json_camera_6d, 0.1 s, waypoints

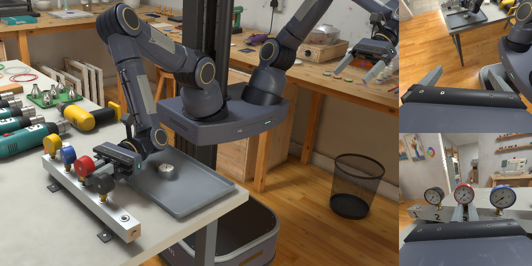R -244 96 856, -53 35 -77, -85 -27 46, 11. L 440 -169 1148, -70 71 -3, -37 -32 87, 110. Camera 545, 5 -90 -44
{"right": {"position": [-0.244, 0.096, 0.856], "rotation": [0.049, -0.899, -0.436, -0.846, -0.270, 0.461], "gripper": 0.011}, "left": {"position": [0.440, -0.169, 1.148], "rotation": [-0.611, -0.621, -0.490, -0.370, -0.323, 0.871], "gripper": 0.110}}

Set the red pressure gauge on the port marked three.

{"right": {"position": [-0.244, 0.099, 0.857], "rotation": [0.050, -0.899, -0.435, -0.846, -0.270, 0.461], "gripper": 0.000}, "left": {"position": [0.441, -0.169, 1.148], "rotation": [-0.611, -0.622, -0.489, -0.370, -0.321, 0.872], "gripper": 0.110}}
